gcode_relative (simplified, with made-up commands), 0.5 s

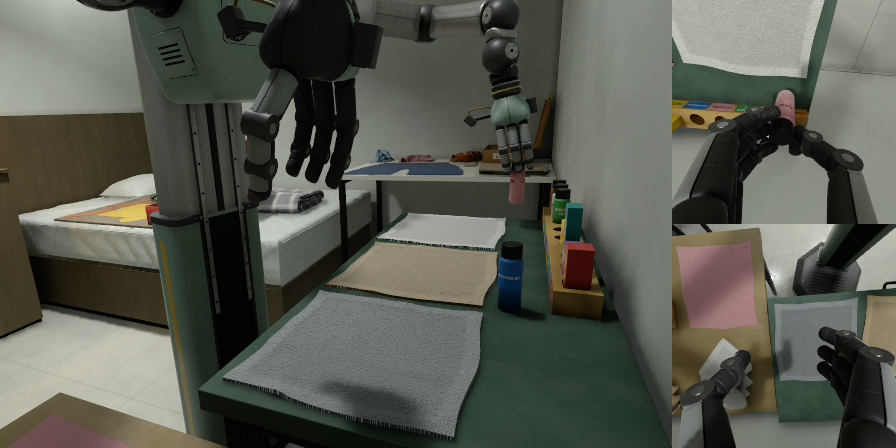R 420 -264 1071, -25 -7 -97, -26 97 0, 78, tips 0 -49 145, 23 47 147, 0 47 147, -23 47 147. L 417 447 992, 20 5 -98, -26 97 -1, 22, tips 0 18 144, 23 -13 145, 0 -21 147, -23 -13 145. Base. Camera 696 -539 1121, -61 75 -25, 78 62 -5

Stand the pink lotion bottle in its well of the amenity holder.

T1 G91 G1 X0.0 Y0.0 Z0.0 A0.0 B0.0 C0.0 S79.2
T2 G91 G1 X22.0 Y-20.6 Z53.6 A0.0 B0.0 C0.0 S6.6
T2 M100 (thumb) 0.0 -1.6 0.1
T2 M100 (index) 0.0 1.2 0.0
T2 M100 (ring) 0.0 1.2 0.0
